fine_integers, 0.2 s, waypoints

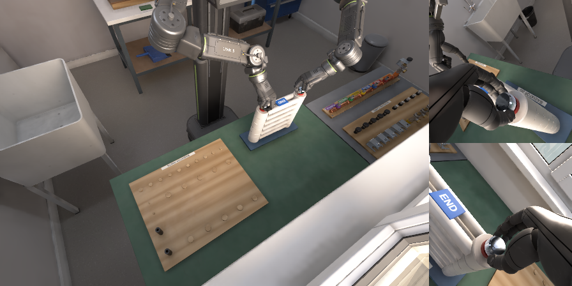R 497 -108 1033, -2 0 -100, 98 21 -2, 22, tips 11 21 104, 20 57 105, 5 55 105, -9 36 47, -18 35 42. L 506 93 1032, 0 0 -100, 43 90 0, 23, tips 14 -22 104, 20 -58 105, 6 -57 105, -8 -36 47, -18 -35 42. Base. Camera 885 -583 1642, -46 29 -84, 51 86 2
49686,-10806,103331,-19658,-24345,154,2239,1125,2115,10412,1979,5698,10485,487,5529,10507,-861,3567,4668,-1828,3525,4231,50611,9329,103191,6908,30607,51,2281,1400,-2186,10413,2002,-5796,10518,560,-5658,10504,-808,-3563,4692,-1827,-3507,4244,0,0,0

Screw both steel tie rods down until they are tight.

49687,-10726,103447,-23567,-20726,99,780,1763,4006,9891,1883,4750,10308,486,4662,10183,-869,3601,4628,-1794,3526,4224,50614,9393,103413,11884,29093,-137,799,1306,-3948,9855,1915,-4805,10251,534,-4826,10185,-819,-3490,4743,-1801,-3509,4239,-6,11,5
